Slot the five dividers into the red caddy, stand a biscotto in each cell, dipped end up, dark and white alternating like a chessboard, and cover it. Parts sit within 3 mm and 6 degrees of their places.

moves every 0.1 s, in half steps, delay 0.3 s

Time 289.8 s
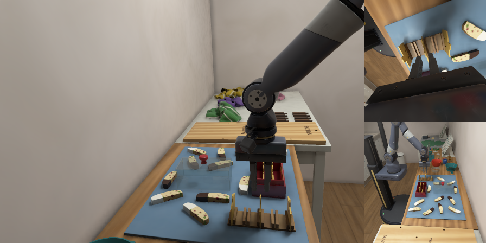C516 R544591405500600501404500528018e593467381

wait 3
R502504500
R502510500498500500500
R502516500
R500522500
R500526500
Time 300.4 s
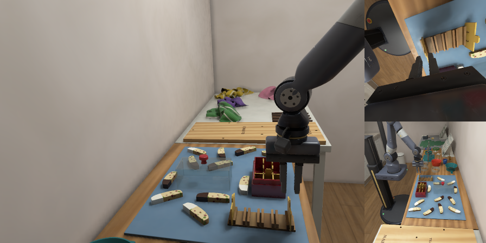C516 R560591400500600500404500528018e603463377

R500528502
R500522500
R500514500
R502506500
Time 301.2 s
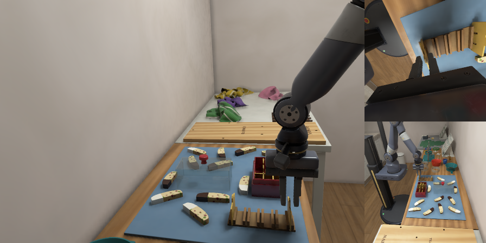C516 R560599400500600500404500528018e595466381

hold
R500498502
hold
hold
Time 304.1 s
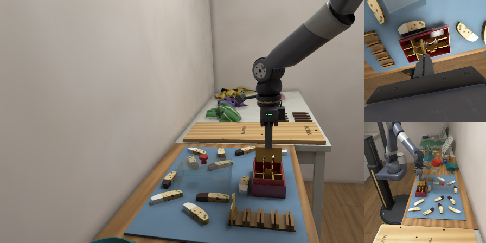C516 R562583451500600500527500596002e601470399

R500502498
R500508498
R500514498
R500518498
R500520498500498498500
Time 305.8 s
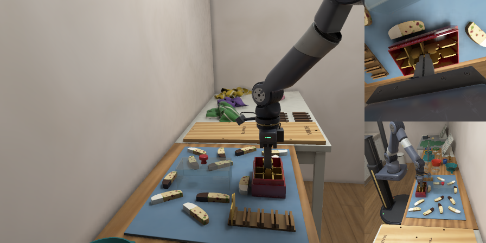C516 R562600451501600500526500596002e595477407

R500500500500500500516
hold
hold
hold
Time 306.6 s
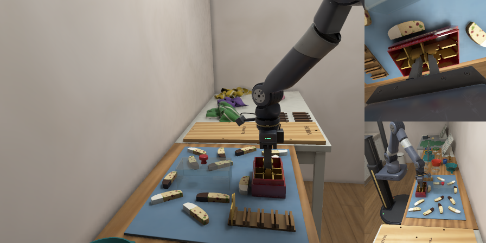C516 R562600451501600500526500596018e594477407

hold
hold
R502492500
R502484498
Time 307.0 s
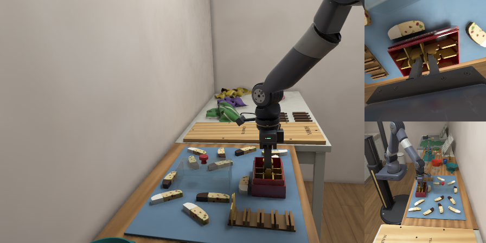C516 R562600451501600500526500596018e594477407

R497472495502496500500
R491466488500488500500
R480462474500474500500
R468466460500458500500
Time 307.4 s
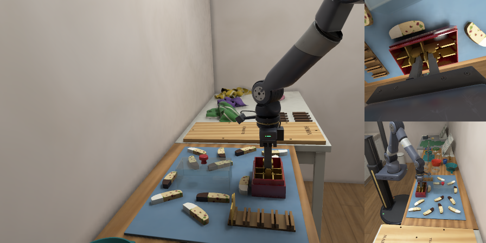C516 R561597451501600500525499597018e596475406

R457474446500442500500
R449486436500432500500
R443494431498428500500
R443498429498426500500
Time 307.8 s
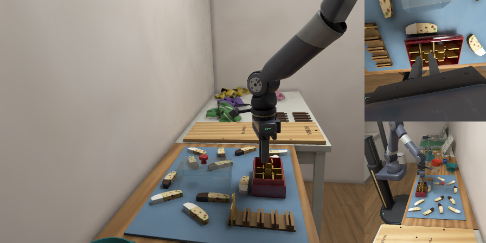C516 R555589443501600501495499600018e595472398

R443500431498424502500
R443500429500424502500
R446502432500428500500
R449502436498432500500
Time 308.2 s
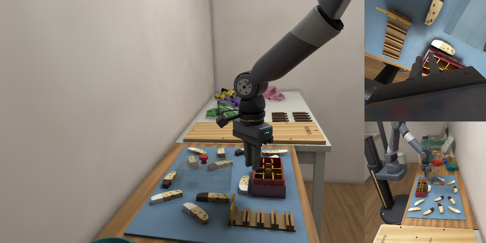C516 R542589428500600500442500582018e591471391

R457504446498442500500
R466504458500456500500
R477504470500470500500
R488504484498482502500
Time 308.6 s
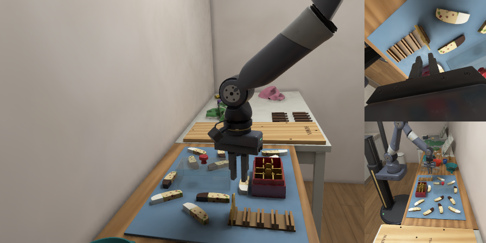C516 R531590414500600500410500544018e585472386

R496502493498492502500
hold
R502498500500500500500
hold
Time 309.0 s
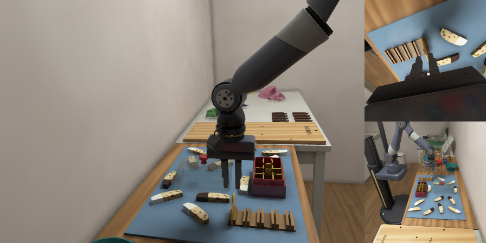C516 R527590410499600500404499528018e583473384

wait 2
R502504502
R502510500
R502518500500500498500
R502524500
R500528500
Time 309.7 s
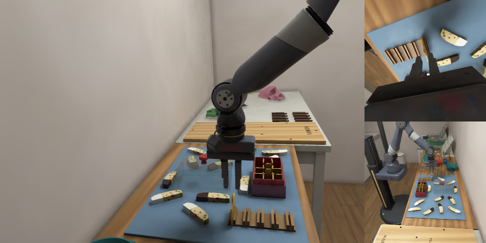C516 R527591410499600500404499528018e582473385

R502528500
R502522500
R502516502
hold
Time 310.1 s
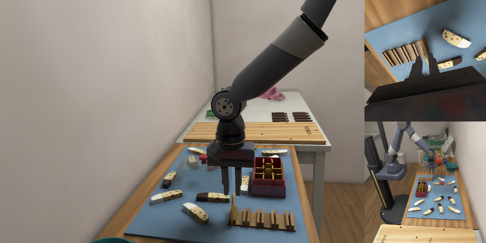C516 R527596409500600500404500528018e580475386

hold
R500498500500500500482
hold
hold
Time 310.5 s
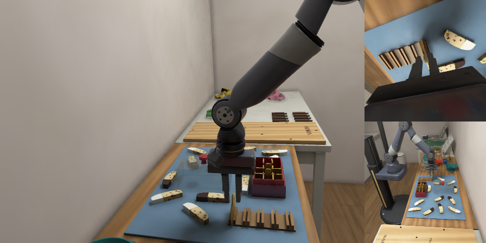C516 R527600410500600500404500528018e578477387

hold
hold
hold
R502494500
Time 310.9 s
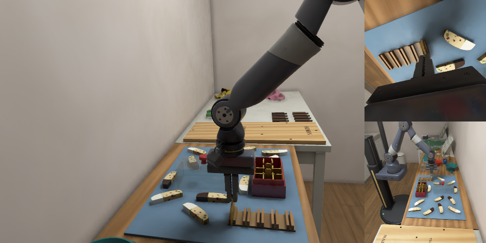C516 R527600409501600500404501528002e578477387

R502486500
R502472500
R502460500
R505446503500496500500
R508436508500492500500
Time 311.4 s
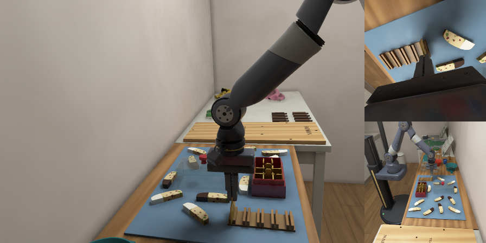C516 R527598409500600500404500528002e578476386

R517438521500482500500
R526448535500470500500
R539464555500454500500
R550480569500442500500
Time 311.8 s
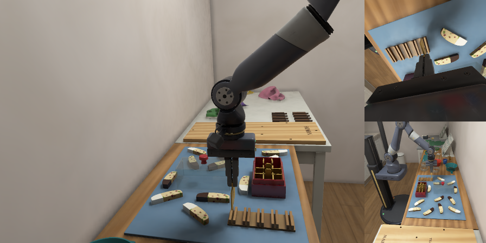C516 R528586411500600500403500524002e587470384

R558490575500434500500
R561496579502430498500
R559500581502428498500
R557500579502428500500
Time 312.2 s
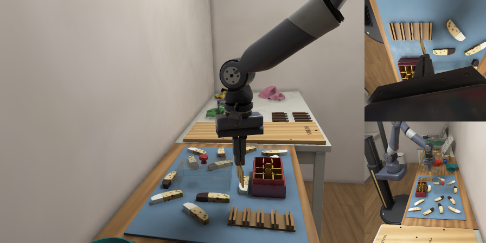C516 R537579423500600499401499487002e594468387

R559500579500428500500
R558500577500430500500
R553504572502434500500
R549508565502440500500
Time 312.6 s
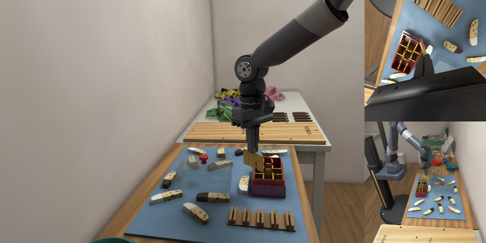C516 R550579441500600500422500438002e598469394

R541512552502452498500
R530512540502464500500
R520510524500476500500
R511508514500486500500
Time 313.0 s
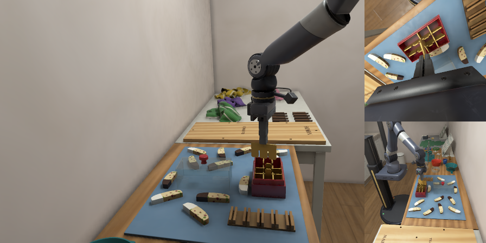C516 R560580454500600499454499411002e601470400

R506504507
hold
hold
hold
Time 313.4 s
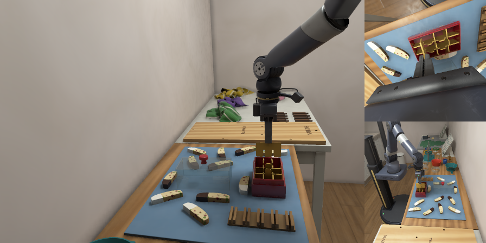C516 R565582461500600499473499404002e601472405

R500502498
R498506498
R497514497
R497518497502500500500
R498520498
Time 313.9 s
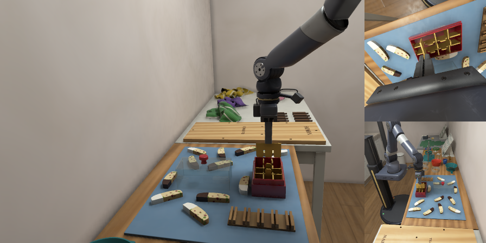C516 R565583461500600500473500404002e601473405

R500522500
R502528500
R502530500
R500532500
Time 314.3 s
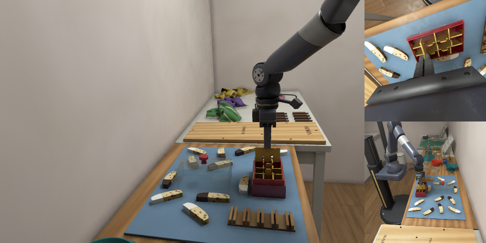C516 R564588460500600500473500404002e599474407

R500532500
R502530498
R502524498
R500518500
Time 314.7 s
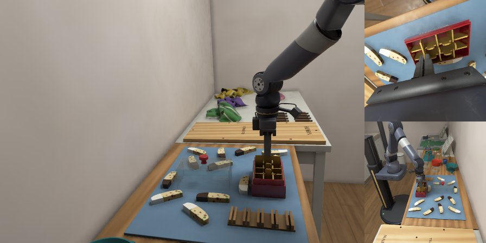C516 R564595461500600500473500404002e597477410

R500512500
hold
hold
hold
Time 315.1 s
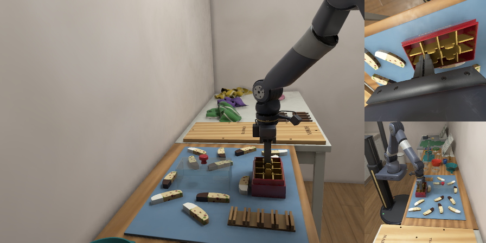C516 R564599461500600500473500404002e596479412

R500498498500500500516
hold
R502498500
hold
hold
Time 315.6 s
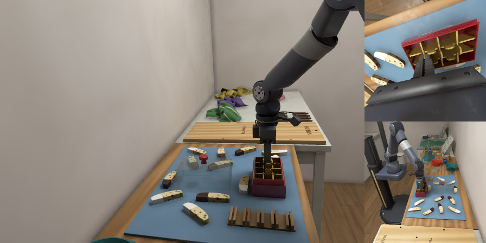C516 R564600461500600500473500404007e596479412

hold
hold
hold
hold
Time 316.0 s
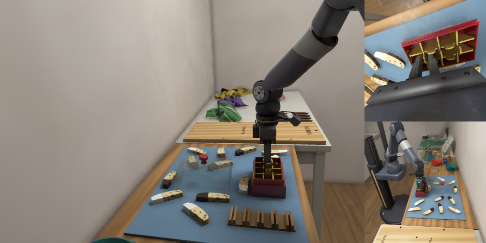C516 R564599461500600500473500404018e596479412

R500494500
R500486500
R499474504500506500500
R498468511502516500500
R497466521504532501500
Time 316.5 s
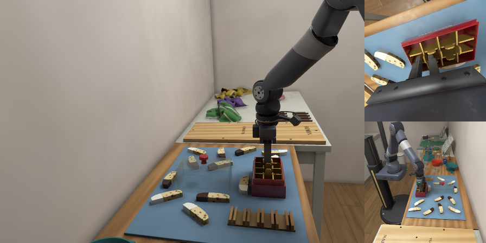C516 R564599461500600500473500404018e596478411

R493468534508546500504
R489478550510562500500
R485488559511576502510
R486498565513582501500
